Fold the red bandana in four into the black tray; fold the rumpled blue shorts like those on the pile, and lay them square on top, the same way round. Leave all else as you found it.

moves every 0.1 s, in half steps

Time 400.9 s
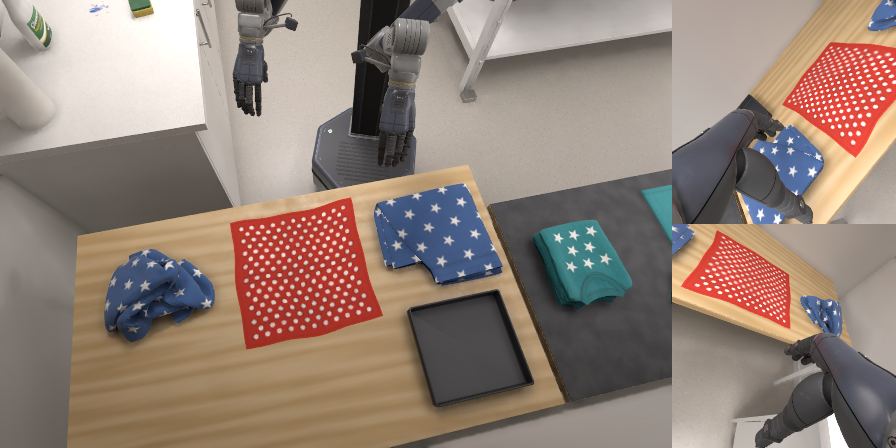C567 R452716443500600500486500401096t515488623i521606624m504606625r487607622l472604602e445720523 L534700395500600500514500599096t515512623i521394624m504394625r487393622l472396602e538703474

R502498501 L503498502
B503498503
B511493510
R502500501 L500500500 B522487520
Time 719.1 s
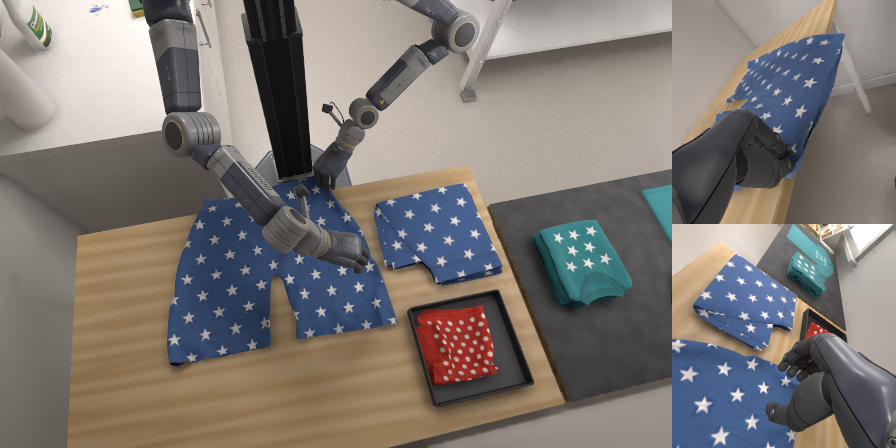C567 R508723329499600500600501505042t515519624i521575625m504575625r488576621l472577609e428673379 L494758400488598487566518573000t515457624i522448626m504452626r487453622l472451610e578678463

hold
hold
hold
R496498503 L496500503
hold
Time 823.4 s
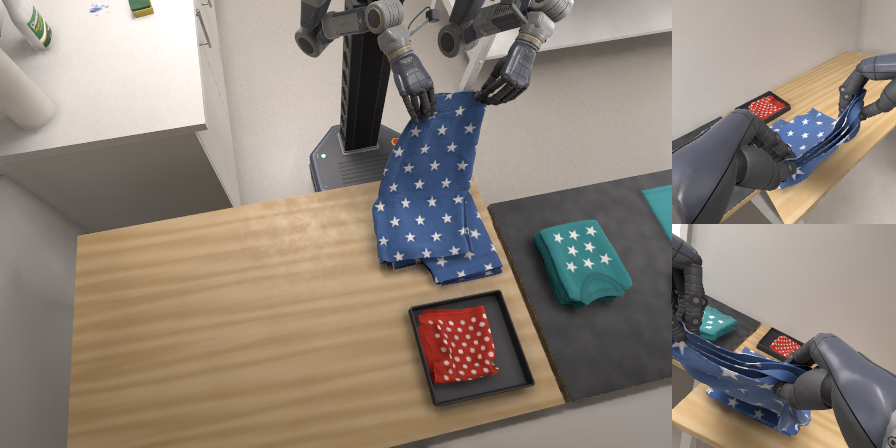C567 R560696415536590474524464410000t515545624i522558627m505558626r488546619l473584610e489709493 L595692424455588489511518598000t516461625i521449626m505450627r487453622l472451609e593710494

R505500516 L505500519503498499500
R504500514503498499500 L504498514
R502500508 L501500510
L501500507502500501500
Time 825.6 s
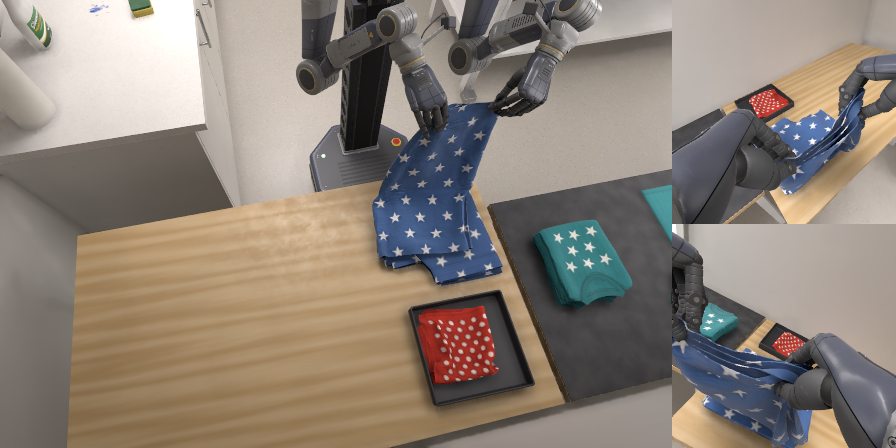C567 R564689400534593486526476406000t515545624i522558627m505558626r488546619l473584610e491707453 L599685408453588501510505599000t516461625i521449626m505450627r487453622l472451609e597703468

R507474456509500500500 L508474454507500499500e533474454
R507472456507500499500 L507472456507498499500e531472458
R507472456506500501500 L507472456506498501500e526470457
R506472457506500501500 L507470458506498501500e522466457
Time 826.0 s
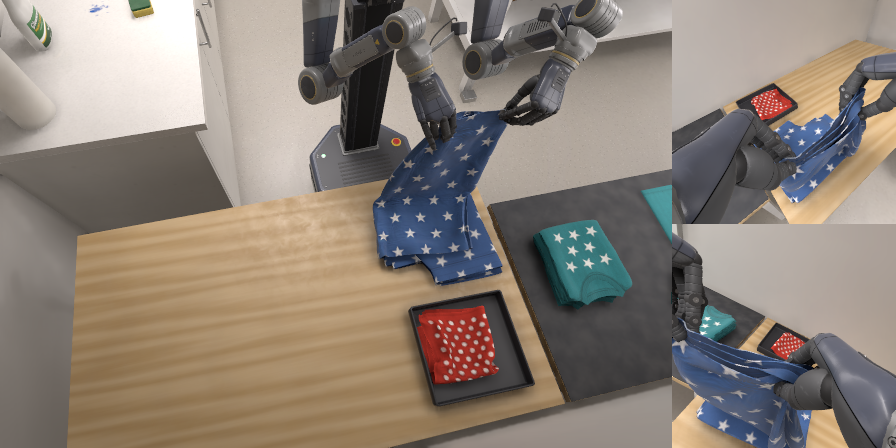C567 R566684390534594492526483405000t515545624i522558627m505558626r488546619l473584610e494700439 L601679398453588506510499600000t516461625i521449626m505450627r487453622l472451609e604696458

R506470457507500499500 L505468459505500498500e519464458
R505470459507500499500 L505468459505500498500
R505468459507500499500 L505468459507498499500
R506466460505500498500 L505466459505498498500
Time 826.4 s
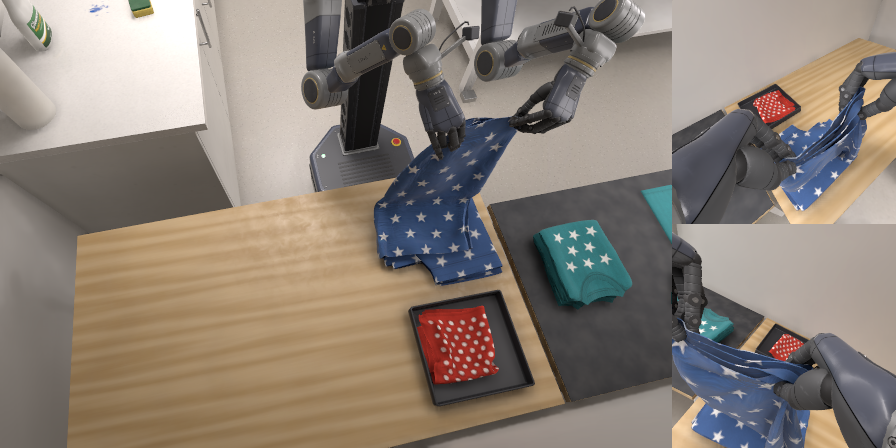C567 R567677380534594498526488404000t515545624i522558627m505558626r488546619l473584610e497692428 L602673388453588510509493599000t516461625i521449626m505450627r487453622l472451609e607688449

R505466462505498498500 L506464460505498498500
R505466462505498498500 L505464462504498500500
R504466461505500498500 L504464463504498500500
R504466463504500500500 L503464465505500498500
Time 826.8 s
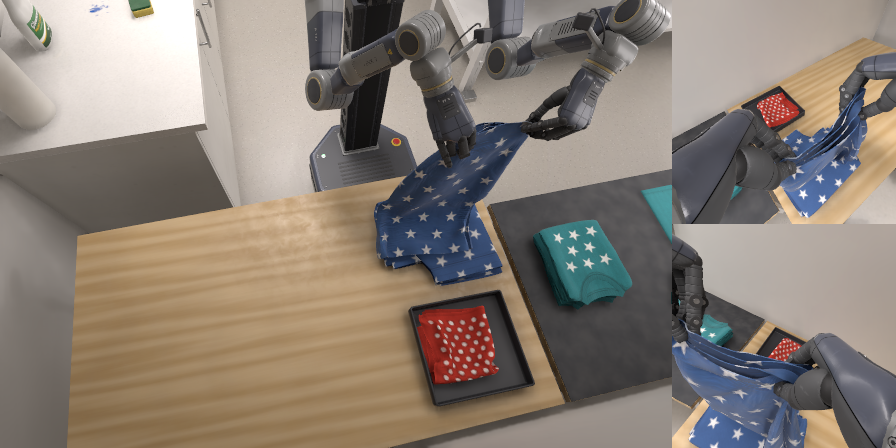C567 R569670371535594502527492404000t515545624i522558627m505558626r488546619l473584610e500684420 L603665379453587514508489599000t516461625i521449626m505450627r487453622l472451609e610678441

R503468470503498499500 L504466468505500498500
R503472474503498499500 L503470474
R501480482503500499500 L503478483
R500486491 L500484491500498500500
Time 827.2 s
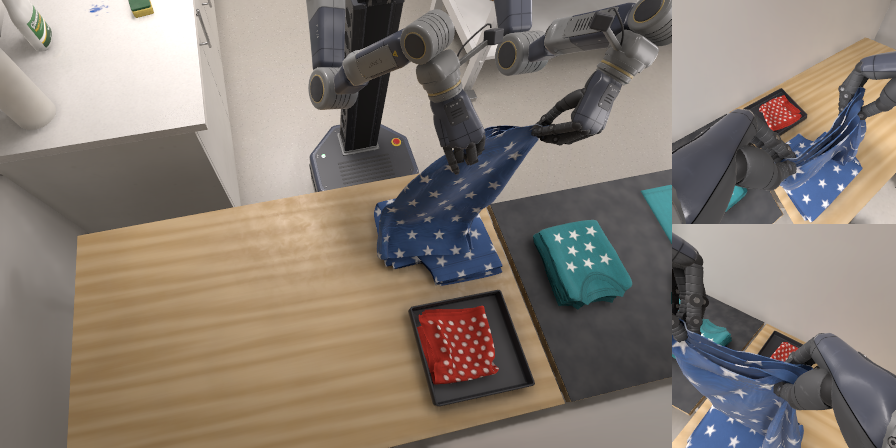C567 R570665365535594505528495404000t515545624i522558627m505558626r488546619l473584610e502678416 L604659373454587516508486599000t516460625i521449626m505450627r487453622l472451609e611670436

R499492497 L499490497
hold
hold
hold
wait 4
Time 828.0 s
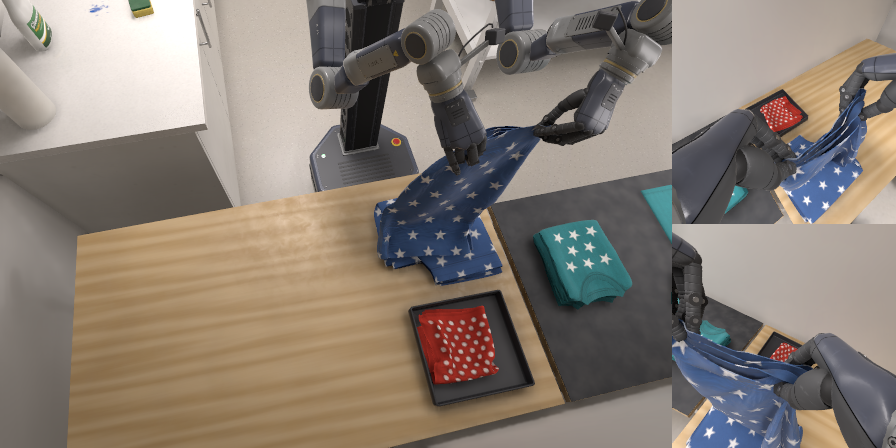C567 R570664364535594505528495404000t515545624i522558627m505558626r488546619l473584610e502677415 L604658372454587516507486599000t516460625i521449626m505450627r487453622l472451609e611669436

R500494500 L500494500
R502490497 L502490497
R505484491 L507484492503500499500
R507478488501500498500 L509480489
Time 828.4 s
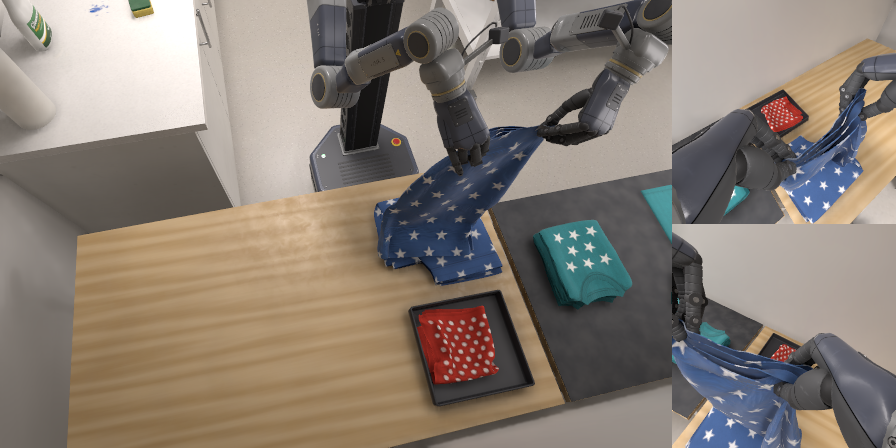C567 R571662362535594505528495404000t515545624i522558627m505558626r488546619l473584610e503675414 L605656370454587517507485599000t516460625i521449626m505450627r487453622l472451609e612666435

R509474484503500499500 L511476485
R513470482e508464482 L511472481
R513470480 L511470481502500501500
R511470481 L511470481
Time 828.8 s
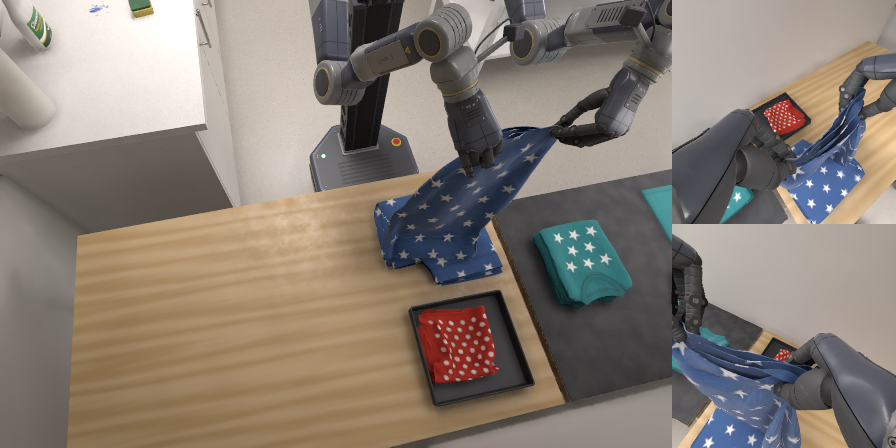C567 R573657358535593506528496404000t515545624i522558627m505558626r488546619l473584610e505668411 L608651366453587518508484598000t516460625i521449626m505450627r487453622l472451609e614658432

R509472484501500498500 L509472484
R508476486 L509476489500500500500
R505482491500500500500 L507484492
R503488495 L503488495
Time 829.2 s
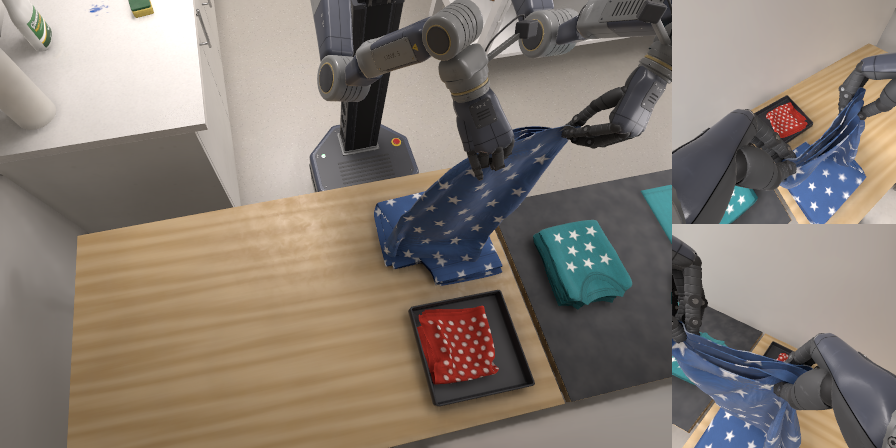C567 R575652355535593507528497404000t515545624i522558627m505558626r488546619l473584610e507663409 L610647363453586518508483598000t516460625i521449626m505450627r487453622l472451609e616651431

hold
L499496502
hold
hold
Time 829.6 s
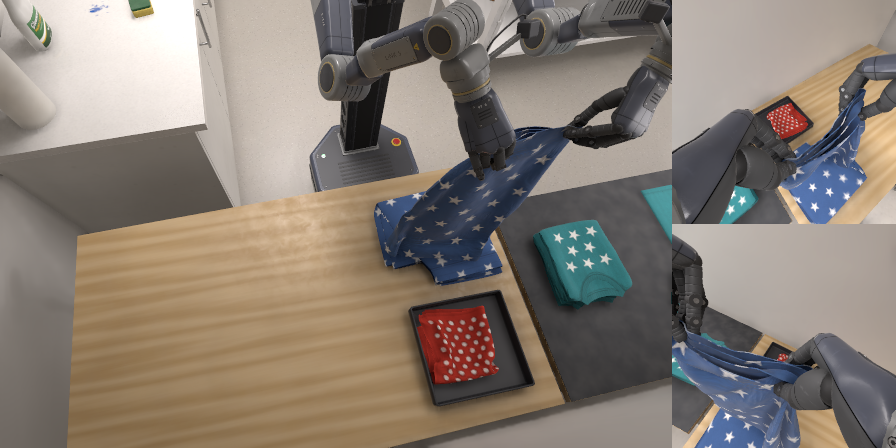C567 R576652354535593507528497404000t515545624i522558627m505558626r488546619l473584610e507662409 L610646362453586518508484598000t516460625i521449626m505450627r487453622l472451609e616650431

hold
hold
hold
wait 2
R496492503 L498492503
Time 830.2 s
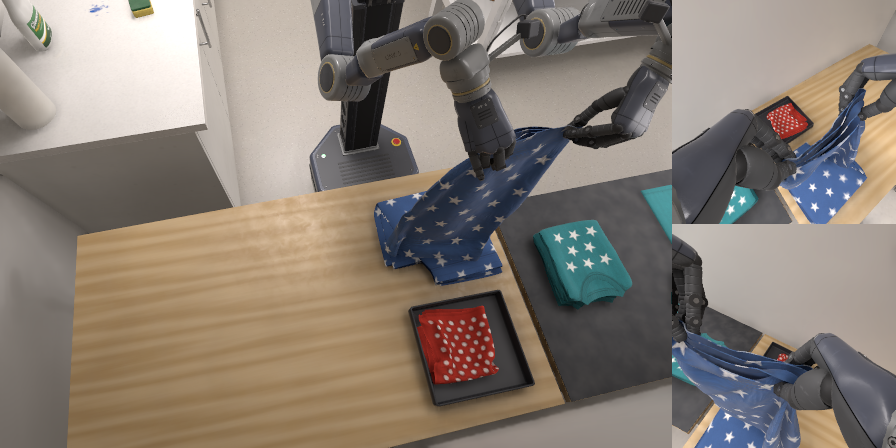C567 R576652354535593507528497404000t515545624i522558627m505558626r488546619l473584610e507662409 L610646362453586518508484598000t516460625i521449626m505450627r487453622l472451609e616650431

R497486501497500501500 L499486502497500501500
R498478499493500501500 L500480500494500499500
R499472497491500500500 L498476499491502500500
R498466495489502499500 L498470495487502499500
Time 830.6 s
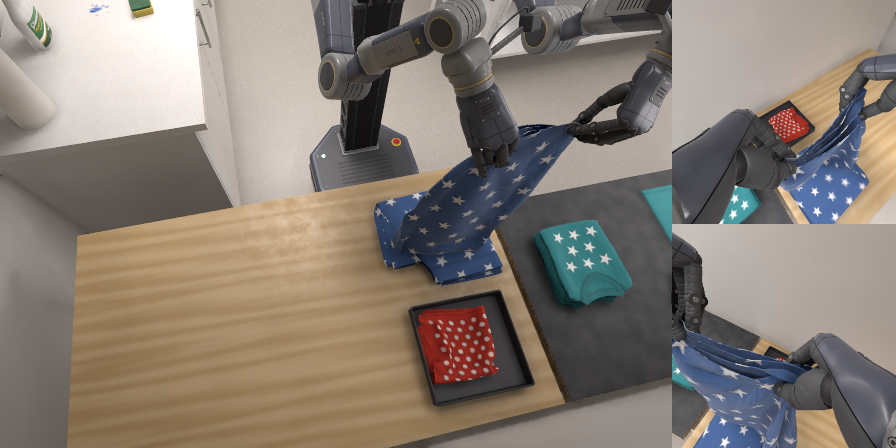C567 R575648353535594503528493404000t515545624i522558627m505558626r488546619l473584610e508661408 L610642361453587515508488599000t516460625i521449626m505450627r487453622l472451609e616649430

R498464487485502498500 L500468488485502498500
R500472479480502498500 L503474479481502496500
R501484470479504497500 L502486471479504497500
R502492467480504495500 L504492468480504498500
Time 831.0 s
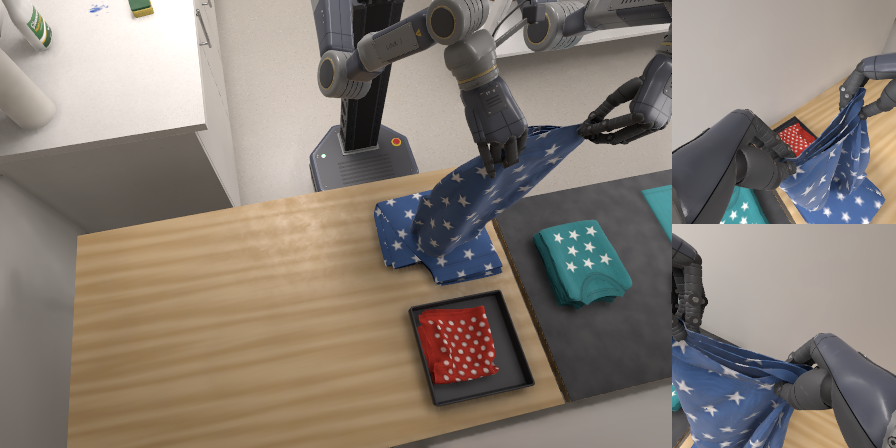C567 R576643348537593490526480405000t515545624i522558627m505558626r488546619l473584610e507659407 L611637356455589504510501599000t516461625i521449626m505450627r487453622l472451609e616647430

R503494465481502496500 L505494466483502497500
R505496466485502498500 L505496466483500497500
R503496465486502497500 L505496466486502497500
R505496466487502495500 L505496466488502498500
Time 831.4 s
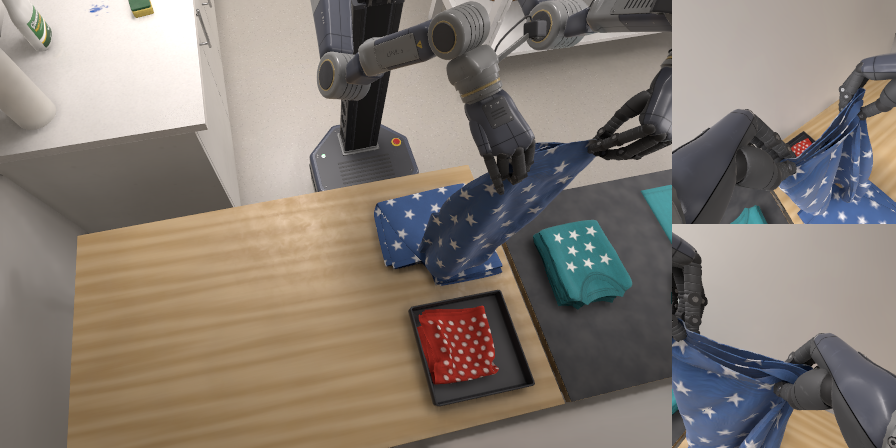C567 R577642339538590479524468408000t515545624i522558627m505558626r488546619l473584610e507660408 L612637347457590494512512598000t516461625i521449626m505450627r487453622l472451609e617644430

R504496468488502498500 L505496466488500498500
R504498472489502499500 L503498470489500496500
R502496476490502497500 L504498477490500497500
R503498483 L502498485494500499500
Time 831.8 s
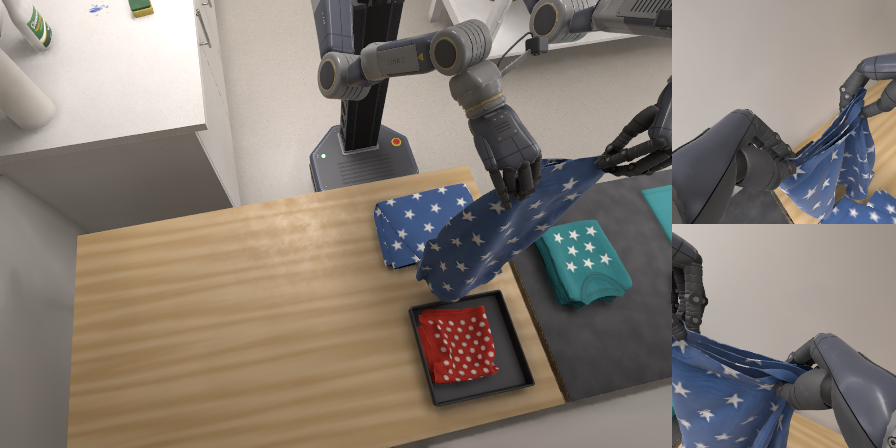C567 R579642331539587471522461411000t515545624i522558627m505558626r488546619l473584610e508660408 L614637339459590488513520597000t516461625i521449626m505451627r487453622l472451609e617641429

R500498491497500498500 L500498491496500500500
R499496497
hold
hold
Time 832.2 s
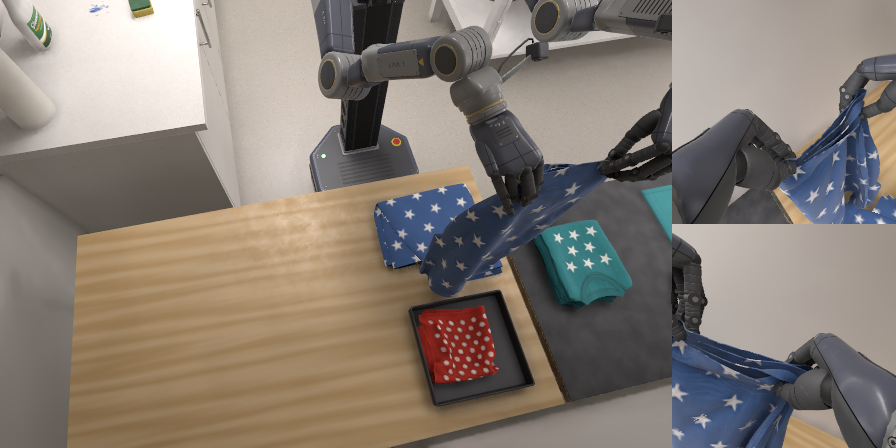C567 R579642330540587470521459411000t515545624i522558627m505558626r488546619l473584610e508660408 L614637337459590486513521597000t516461625i521449626m505451627r487453622l472451609e617640429

hold
hold
hold
L497498505
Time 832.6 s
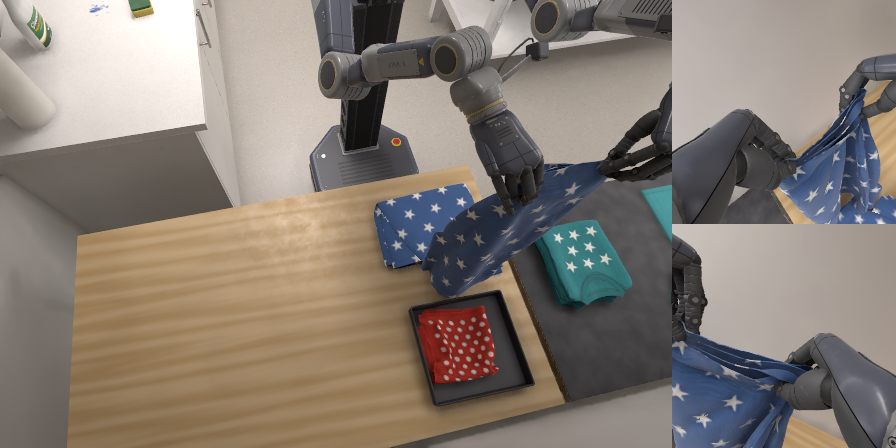C567 R579642330540587470521459411000t515545624i522558627m505558626r488546619l473584610e508660408 L614637337459590486513521597000t516461625i521449626m505451627r487453622l472451609e617640429

hold
hold
hold
hold
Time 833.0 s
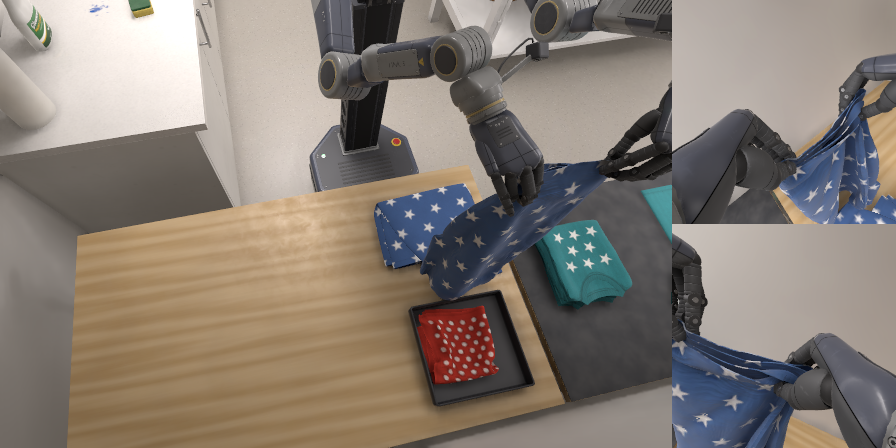C567 R579642330540587470521459411000t515545624i522558627m505558626r488546619l473584610e508660408 L614637338459590486513521597000t516461625i521449626m505451627r487453622l472451609e617640429

hold
hold
hold
hold
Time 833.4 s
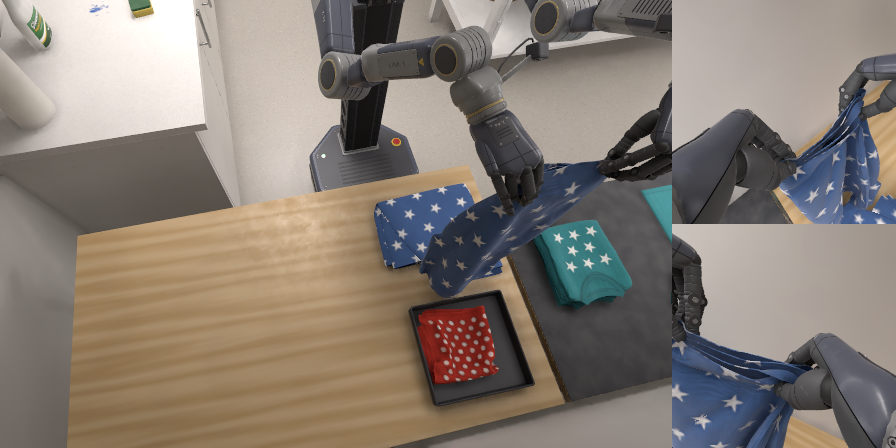C567 R579642330540587470521459411000t515545624i522558627m505558626r488546619l473584610e508660408 L614637338459590486513521597000t516461625i521449626m505451627r487453622l472451609e617640429

hold
hold
hold
hold
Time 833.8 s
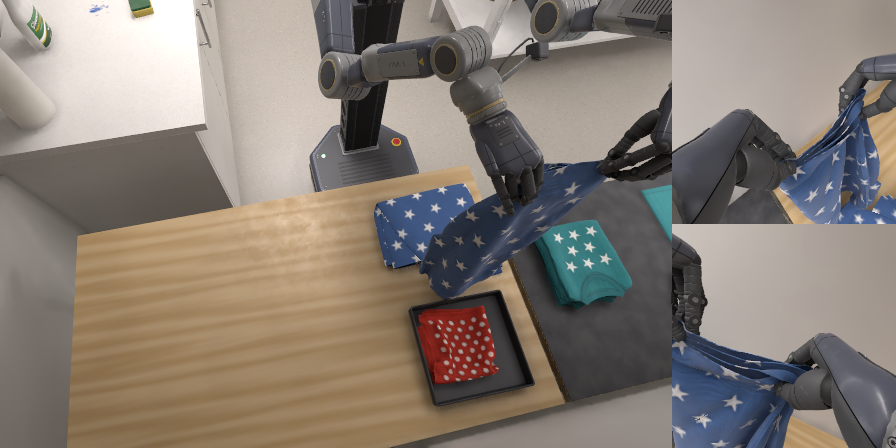C567 R579642330540587470521459411000t515545624i522558627m505558626r488546619l473584610e508660408 L614637338459590486513521597000t516461625i521449626m505451627r487453622l472451609e617640429

hold
hold
hold
hold
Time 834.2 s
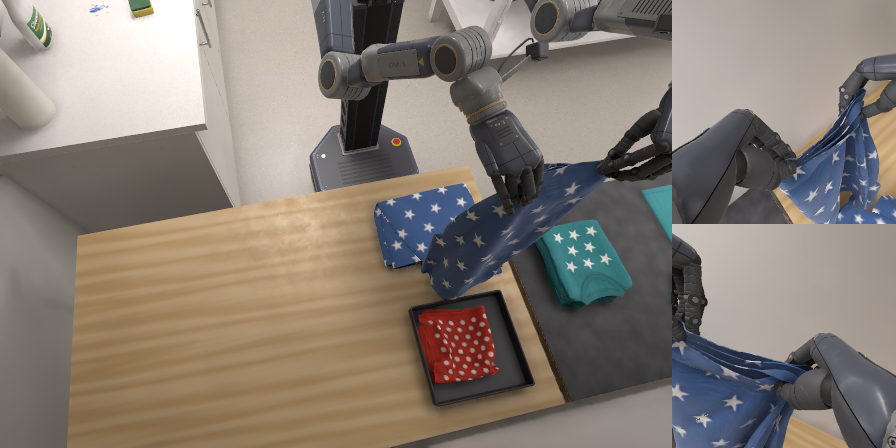C567 R579642330540587470521459411000t515545624i522558627m505558626r488546619l473584610e508660408 L614637338459590486513521597000t516461625i521449626m505451627r487453622l472451609e617640429

hold
hold
hold
hold
